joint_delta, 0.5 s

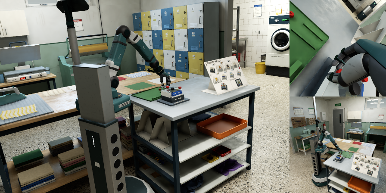R joints 14 18 123 2 0, 557 -112 116, 1 0 -100, 97 -25 1, 19, tips 18 31 124, 24 65 125, 6 65 125. Torso joints 641. Base. Camera -1039 -1168 624, 74 60 -29, 61 -79 -8

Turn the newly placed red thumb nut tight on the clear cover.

R539527459518504503t498497500i500500500m500500499
